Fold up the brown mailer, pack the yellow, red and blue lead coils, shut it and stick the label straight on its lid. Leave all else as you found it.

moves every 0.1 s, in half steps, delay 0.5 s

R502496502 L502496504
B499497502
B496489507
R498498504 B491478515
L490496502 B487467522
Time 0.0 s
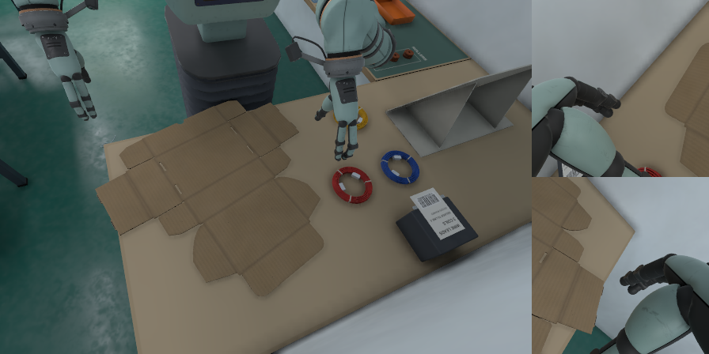C560 R420610353500600500534500406081t513490603i518589604m503590605e352559419 L539606335500600500466500594080t513510603i518411604m503410605e575602402

B485457528
B482450532
B480445536
B479441538
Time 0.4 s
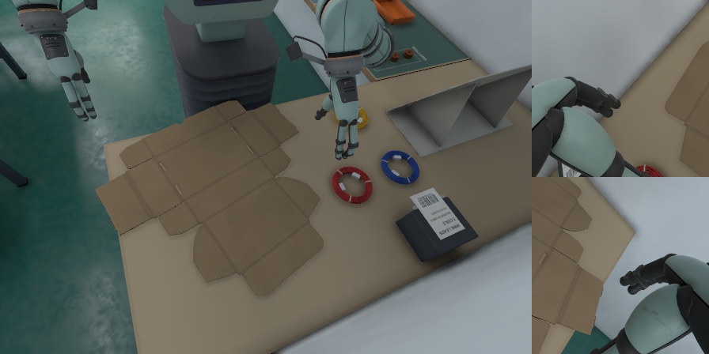C560 R419609352499600500536500407081t513490603i518589604m503590605e347559416 L538606336499600500464500593080t513510603i518411604m503410605e571601405

B479440539
B480442538
B481445536
B482450533
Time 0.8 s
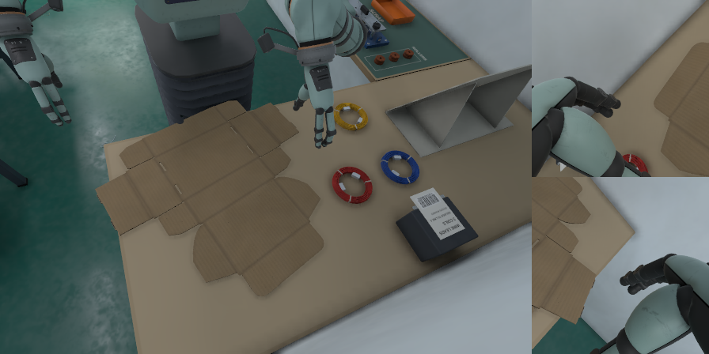C560 R405610347500600500545500411081t513490603i518589604m503590605e330559403 L525606342500600500455500589080t513510603i518411604m503410605e553601414

R504496503 B485458528
B488467521
B492478514
B496489507
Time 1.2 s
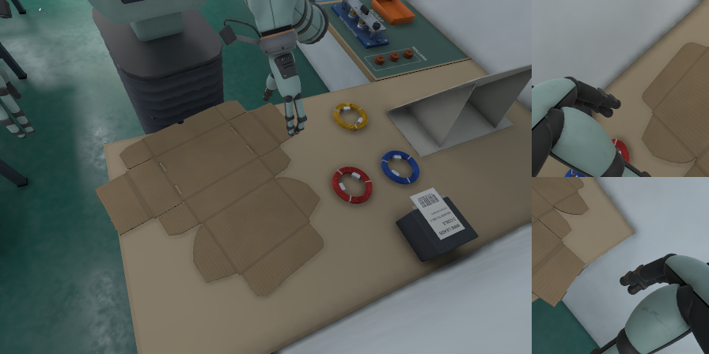C560 R392610338500600500555500417081t513490603i518589604m503590605e310559385 L511606348500600500445500583080t513510603i518411604m503410605e531602422

hold
hold
hold
hold
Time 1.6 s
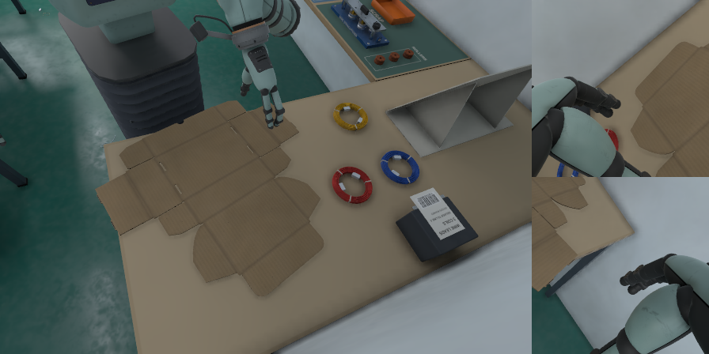C560 R384610332500600500561500421081t513490603i518589604m503590605e300559373 L503606350500600500439500579080t513510603i518411604m503410605e517602426

hold
hold
hold
hold
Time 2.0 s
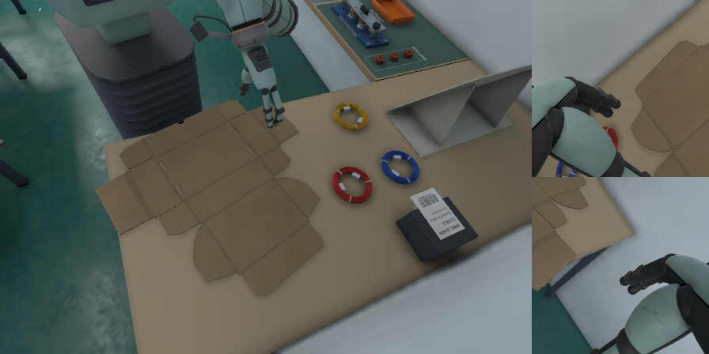C560 R385610332500600500561500421081t513490603i518589604m503590605e299559373 L504606351500600500439500579080t513510603i518411604m503410605e517602426

E503499
E521495
E548489
E572484
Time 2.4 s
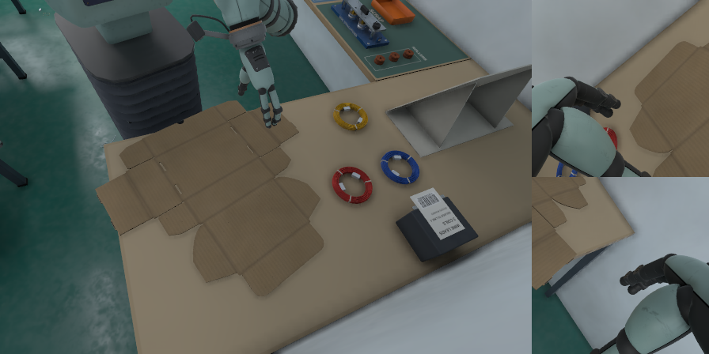C560 R384610332500600500561500421081t513490603i518589604m503590605e299559373 L503606350500600500439500579080t513510603i518411604m503410605e517601426

E579482
E563486
hold
hold
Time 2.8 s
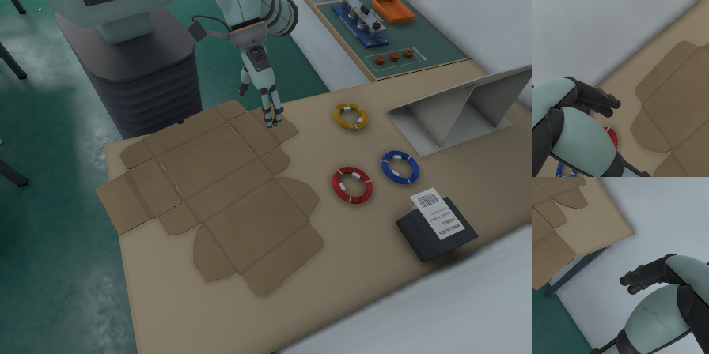C560 R384610332500600500561500421081t513490603i518589604m503590605e299559373 L503606350500600500439500579080t513510603i518411604m503410605e517602426

hold
hold
hold
hold
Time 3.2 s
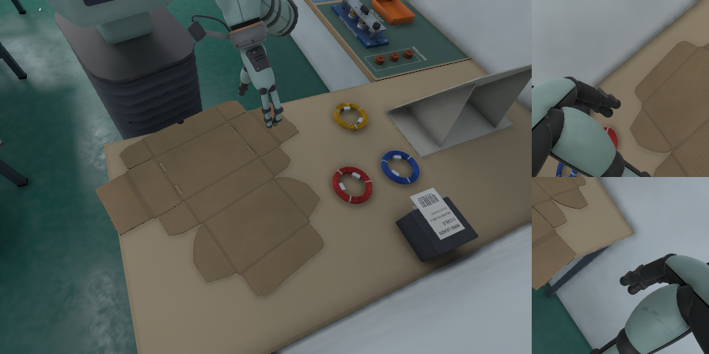C560 R384610332500600500561500421081t513490603i518589604m503590605e299559373 L503606350500600500439500579080t513510603i518411604m503410605e517602426

hold
Lm500501500
Li499500500m500513500
Li497500500m500540488
Li496500500m501547471
Li496500500m502537460
Lm502517468
hold
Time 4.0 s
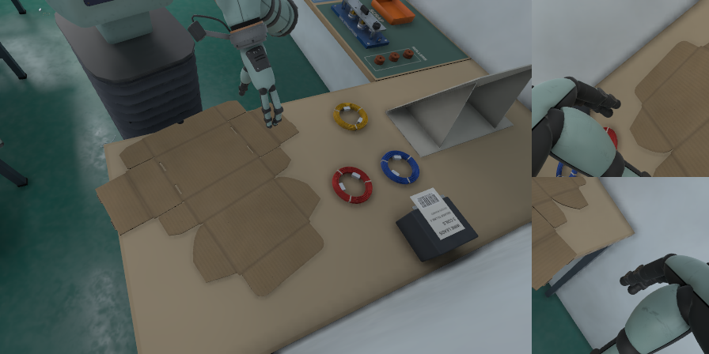C560 R384610332500600500561500421081t513490603i518589604m503590605e299559373 L503606350500600500439500579080t513510603i518411604m503411605e517602426

hold
Lm500501498
Rm500499500
Ri498500500m500487500
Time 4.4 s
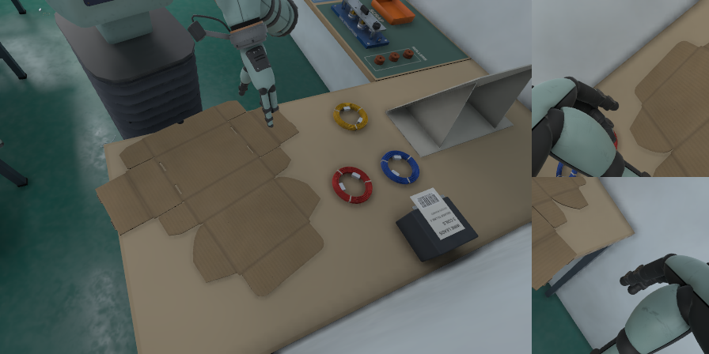C560 R384610332500600500561500421081t513490603i518589604m503590605e299559373 L503606350500600500439500579062t513510603i514411604m505461573e517602426

Ri497500500m500460488
Ri496500500m501453471
Rm502462460
Ri498500500m502483468
Rm501495483
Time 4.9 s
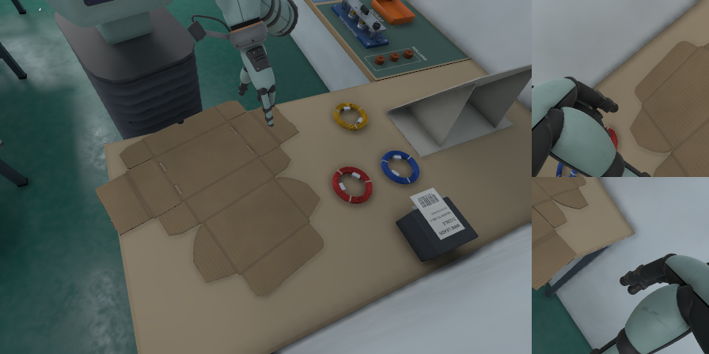C560 R384610332500600500561500421081t513490603i518589604m503589605e299559373 L503606350500600500439500579060t513511603i513412604m505464563e517602426

Rm500499494
hold
R499496502
R495496496
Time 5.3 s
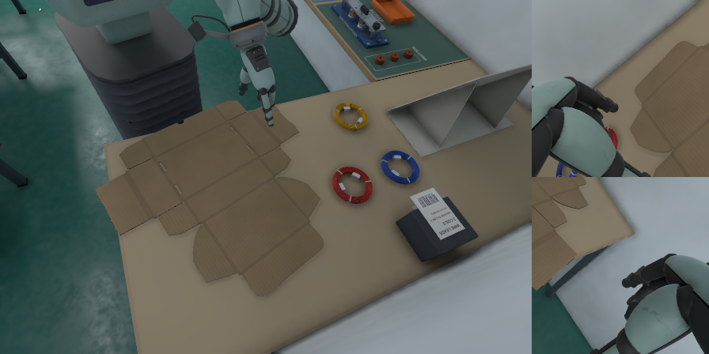C560 R384610332500600500561500421062t513490603i514589604m505539573e299559373 L503606350500600500439500579060t513511603i513412604m505464563e517602426

R488494486497502500500e496512502
R480494474497504500500e496522502
R471494465e494526505
R466496459497502500500e491538505
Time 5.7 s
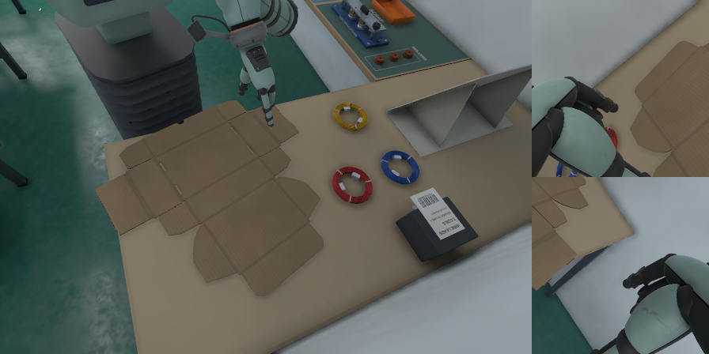C560 R384610332500600500561500421061t513489603i513589604m505537563e299559373 L503606350500600500439500579060t513511603i513412604m505464563e517602426

R461500452e494552501
R461508449501500498500e498560496
R464518449505498496500e503572490
R469528451506492495500e508582486 Le500500500
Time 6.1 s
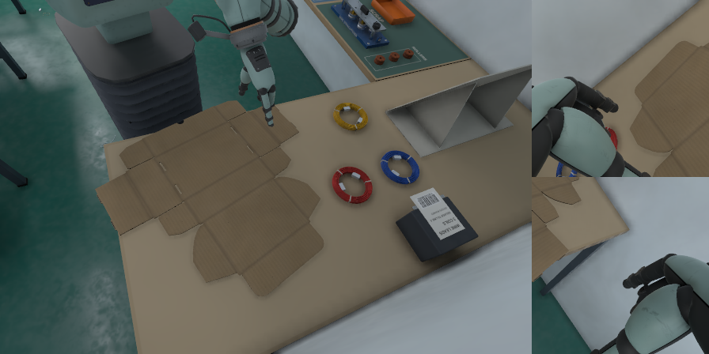C560 R380609326500600499560500420061t513489603i513589604m505537563e298563374 L503606350500600500439500579060t513511603i513412604m505464563e517602426

R483540454508484493500e520590477
R503550460510478490500e534594466
R528558464511470489500e546592457
R553560470511460486500e560588448
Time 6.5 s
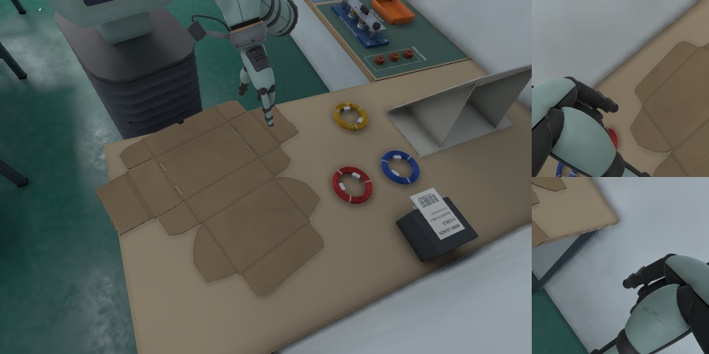C560 R371612314502600501560500420061t513489603i513589604m505537563e296577374 L503606350500600500439500579060t513511603i513412604m505464563e517602426

R581558477508452483500e576582440
R608552485503446482500e593572435
R626540494499440482500e605558432
R639526504496436482500
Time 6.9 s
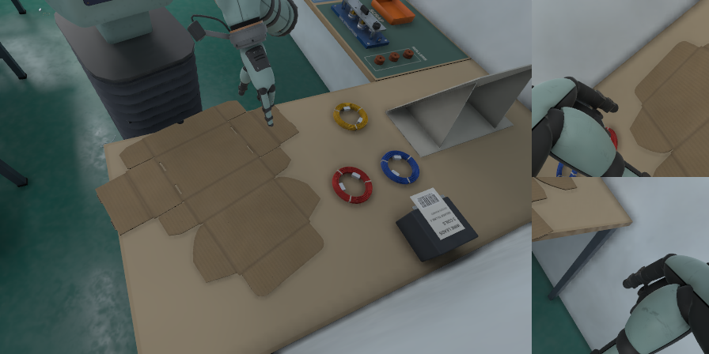C560 R372624304508599510573501432061t513489603i513589604m505537563e303597368 L503606350500600500439500579060t513511603i513412604m505464563e517602426

R644514513492434484500
R642500519488436483500e618510439
R634488525485440483500e612496447
R622480528485444486500e607486456
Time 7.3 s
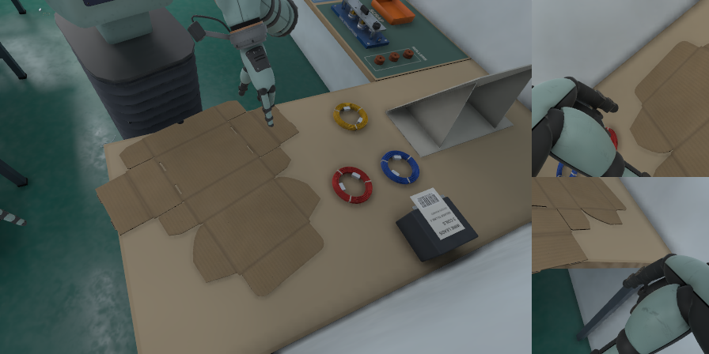C560 R394636300514597520594493467061t513489603i513589604m505537563e323613354 L503606350500600500439500579060t513511603i513412604m505464563e517601426

R608476530484450488500e598478465
R589474528483456489500e584474474
R570476527486464492500e570476481
R554480522489472494500e555478487
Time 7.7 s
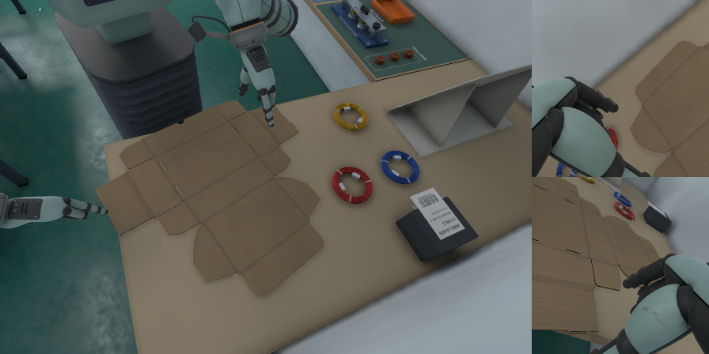C560 R426638304515597521597481517061t513489603i513589604m505537563e348615340 L503606350500600500439500579060t513511603i513412604m505464563e517602426

R536484515491482495500e540484491
R520488510494490498500
L498496503
hold
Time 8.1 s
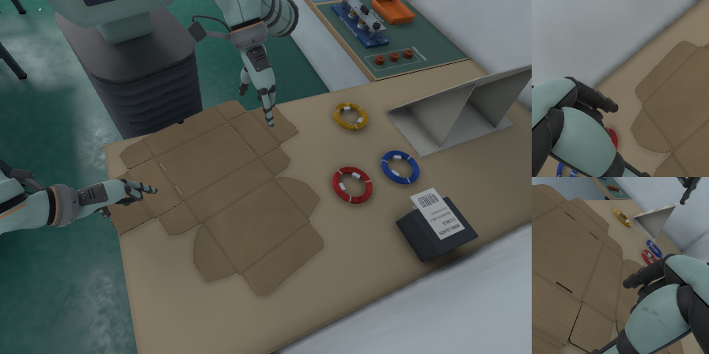C560 R446634309516597515583478551061t513489603i513589604m505537563e367610334 L503606350500600500439500579060t513511603i513412604m505464563e517601426

hold
hold
hold
hold
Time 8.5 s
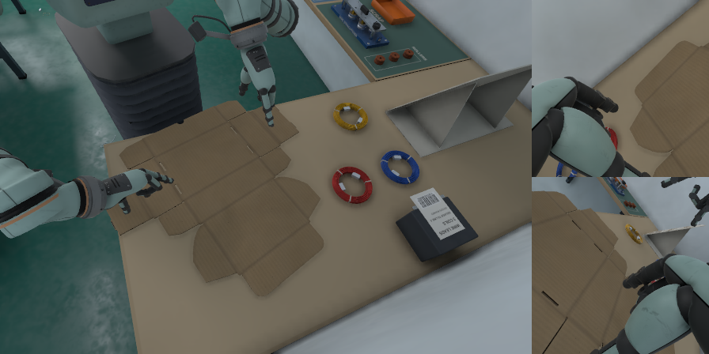C560 R452632311516598512578480560061t513489603i513589604m505537563e372608333 L503606350500600500439500579060t513511603i513412604m505464563e517601426

R499494504
R498492506
R499494504
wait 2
R504524498t500505501i500496501 L509506512497522500500t500495501i500505501
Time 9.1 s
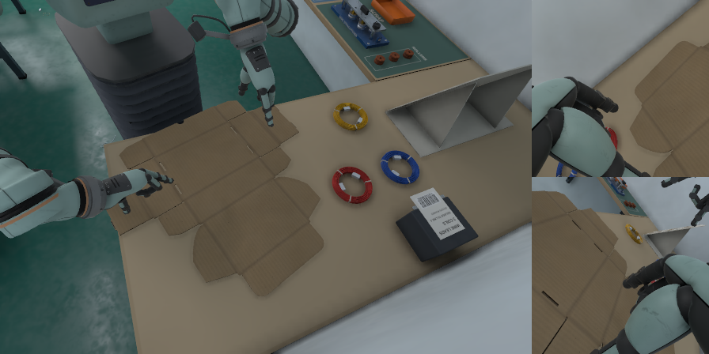C560 R452632311516598512578479560061t513489603i513589604m505537563e371608333 L503606350500600500439500579060t513511603i513412604m505464563e517601426

R510550493t500509500i499491499 L518516519493546502500t500491500i500510496
R515558494t500511496i500490497 L526518522492552501500t500489496i500512492
R515558491t500513489i500488489 L526516522492552501500t500487489i500510489
R513558490t500512487i500488487 L523518523492554501500t500488487i500509488
R510554493t500511490i500489490 L521518521492554501500t500489490i500508493
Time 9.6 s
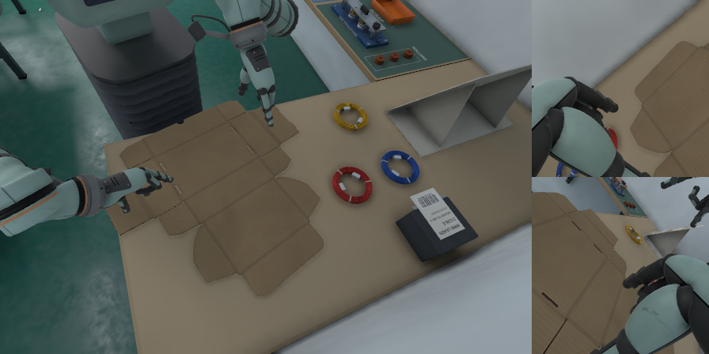C560 R452632311516598512578479559061t513489603i513589604m505537563e372609333 L503606350500600500441500581060t513510603i513412604m505464563e517603428

R505532496t500503499i500498500m500500499 L523518520492552501500t500496495i500503496e498528532
Rt500509498i501493499m500500497 L523518520492552501500t500497498i500502499e496524525
Rt500502499i500498499m501500500 L521518521492552501500t500498499i500501500e498516519
R498496503i500499497m500500501 L523518520493552500500e500510510
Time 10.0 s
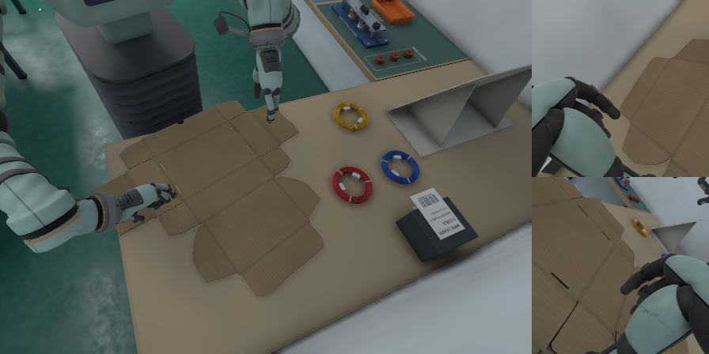C560 R455646309516598513578479559039t513504598i513574599m505537563e378613336 L508611354498600495477505597037t513496598i513428597m505464563e521611439

Ri500501499 L523518520493554500500
Ri500501500 L523520520492554501500
L524526518492552501500
L523536516493550499500
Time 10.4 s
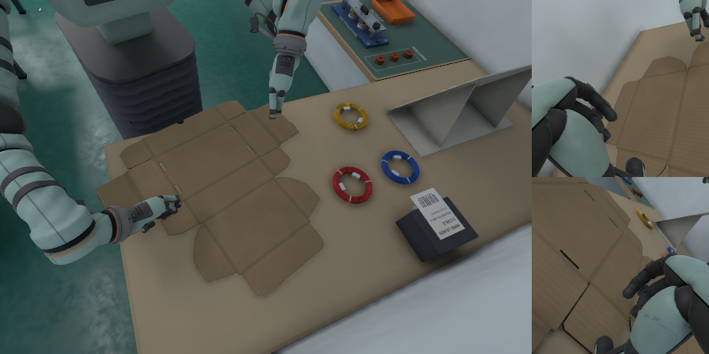C560 R456652308516598513578479560028t513511593i513567594m505537562e381614337 L513615358494599490512511599028t513489591i513433591m505464563e521616444

L521554509493544499500
L520570503496536499500
L515578497498522499500e476510472
L510580490498510499500
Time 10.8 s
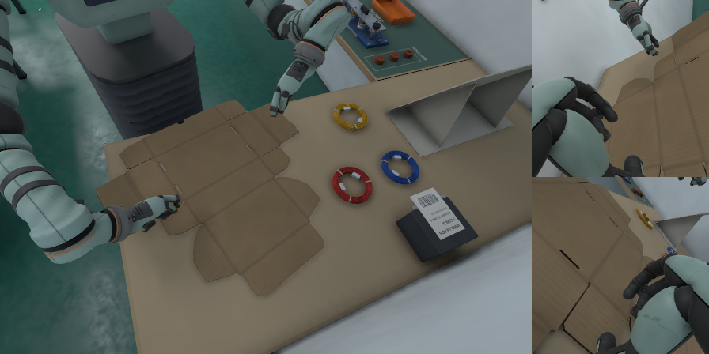C560 R456652308516598512578479560026t513513591i513565591m505537563e380614337 L518620362488598487554517582025t513487590i513434592m505464563e521617447

L507582488
L505576486
L502544494
L500512500
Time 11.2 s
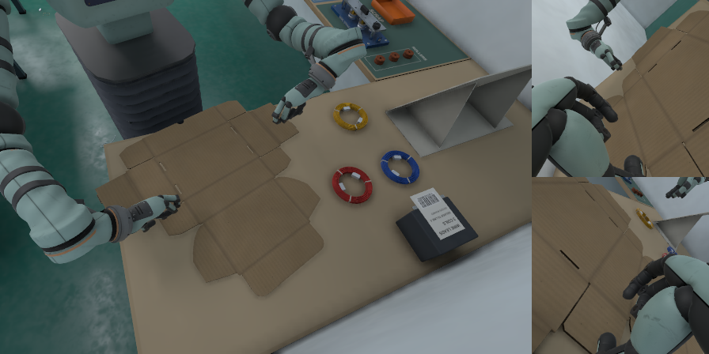C560 R456652308516598512578480559026t513513591i513566591m505537563e380614337 L523634363483598487576521561025t513487590i513434592m505464563e518618443

hold
hold
hold
hold
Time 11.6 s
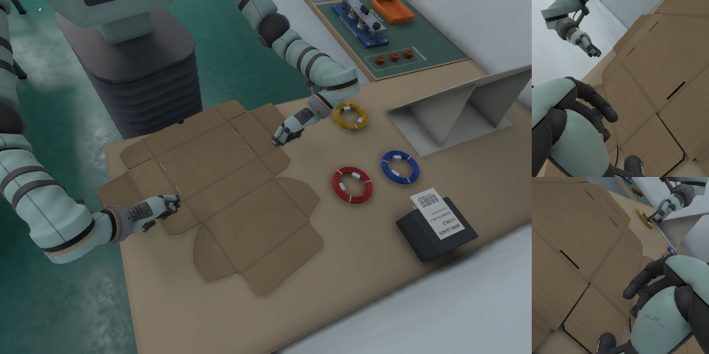C560 R456652308516598512578479559026t513513591i513566591m505537563e380614337 L525652360482598488578521559025t513487590i513434592m505464563e514620439

L498494503
L499492504
hold
hold
hold
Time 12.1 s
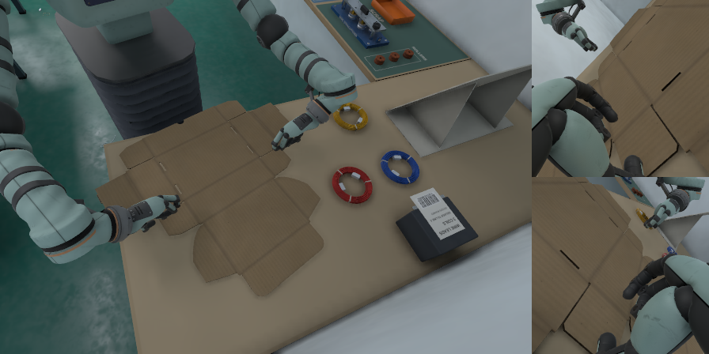C560 R456652308516598512578479559026t513513591i513566591m505537563e380614337 L525652360483598487578521559025t513487590i513434592m505464563e514620439

R502516501 L497516500
R504534501 L497536500
R504536501 L498538499
R503530502500500500500 L498532499
R502522504 L497522500
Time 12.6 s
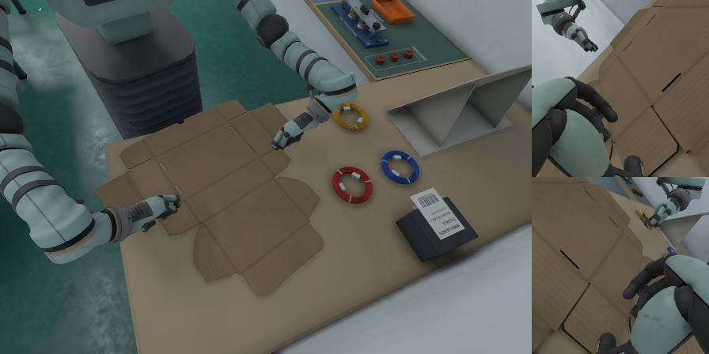C560 R456652308516598512578479559026t513513591i513566591m505537563e380614337 L525652361483598487578521559025t513487590i513434592m505464563e514620439

R499516504 L498514503
R498508503 L498506503t501500500
hold
hold
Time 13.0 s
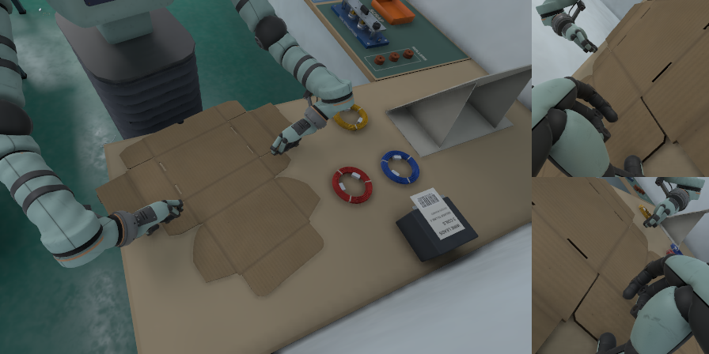C560 R457659307516598513578479559026t513513591i513566591m505537563e384615338 L525659360483598487578521559025t513487590i513434592m505464563e512621437

R500504503 L500502500
R500500503t502499501 L497500500t502501501
R504500505 L494500498
R508500509 L490500497
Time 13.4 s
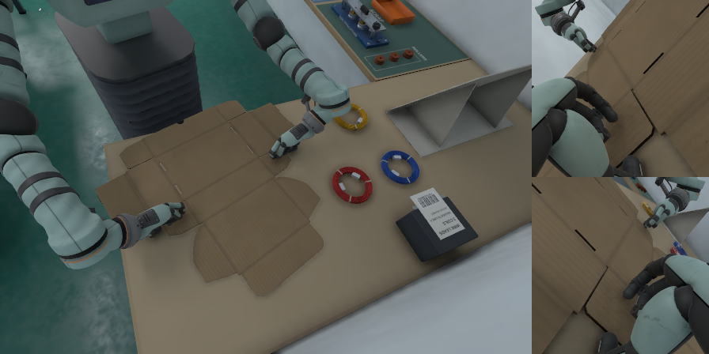C560 R457662308517598512578479560025t512514590i513566591m505537563e385615339 L525662360484598487578521559025t512486590i513434592m505464563e512621437

R509500512 L488500496
R509498512 L489498494500498500500
R507490508499500502500 L492490497501498498500
R505482506496500505500 L491482498505500494500
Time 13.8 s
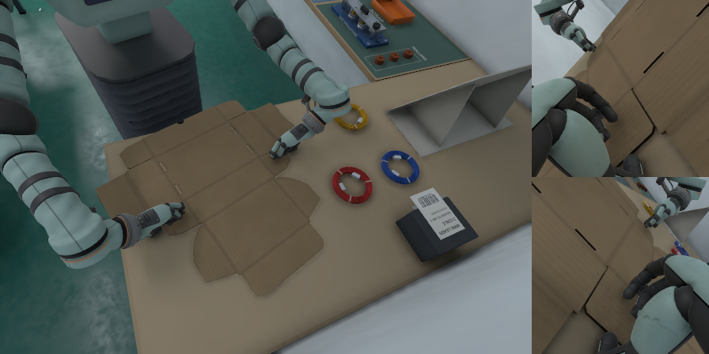C560 R457662307516598512578480559025t513513590i513566591m505537563e385615339 L525662360484598488578520559025t513487590i513434592m505464563e512621437

R505472509490500513500 L490470497511500486500t500498499
R510464513483500522500t499503499 L486464495516500479500t499497499
R515462517480500525500t499503498 L482462491520500475500
R518464519480500525500t499504498 L478464486520500475500t499496498
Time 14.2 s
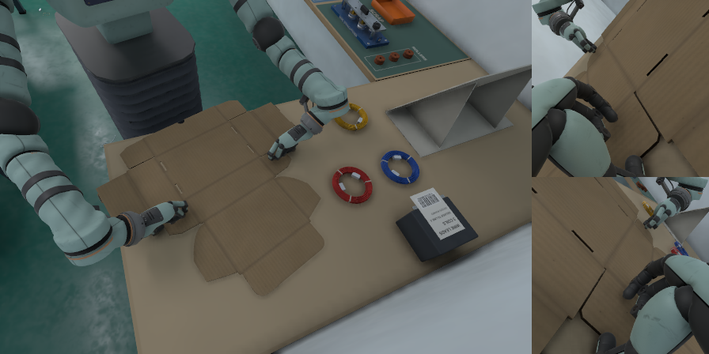C560 R459661309516598512578480560027t514512591i513566591m505537563e385616339 L523661359485598488578519560027t514489591i513434592m505464563e511622437

R518474516484500521500t499505498 L480474487516500479500t499495498
R513484510490500513500t500505498 L486484492510500487500t499494498
R500488503500500500500t500505498 L497488500500500500500t500495498
R488494493509498489500t499505498 L511496511492502514500t500495498
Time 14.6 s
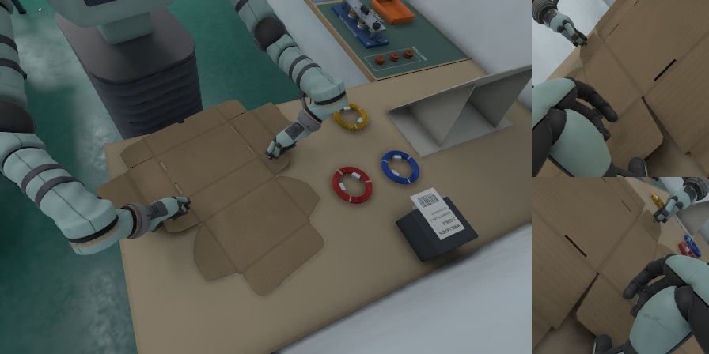C560 R460656310503600502580496561029t514510592i513566591m505537563e385612337 L522656358497600498579504561028t515490592i513434592m505464563e512619435

R470518480517498478500 L527518524482500524500t499497499
R461540475524500468500t499499500 L534540531477500530500t499501501
R474542485523502470500t500498501 L524542524478500528500t499502501
R491532498517500478500 L505532509482500524500t500502501
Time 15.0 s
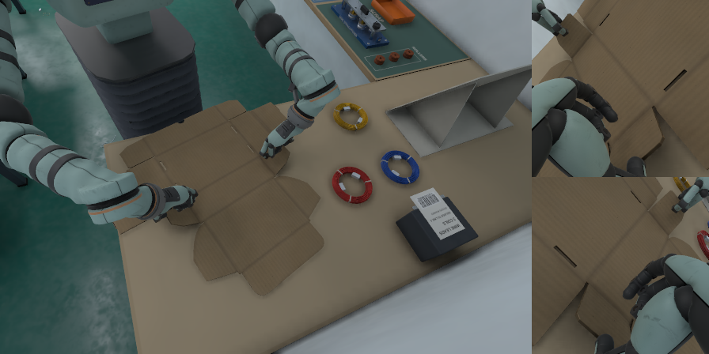C560 R462651311491599493579512560027t514512591i513566591m505537563e387609335 L520651356510599507578487561026t514488591i513434592m505464563e513616433

R513516513507500488500t500498501 L485516491490500513500
R529500525 L470500480t500501500
R526480525500500500500 L469480481
R523462523 L472462484
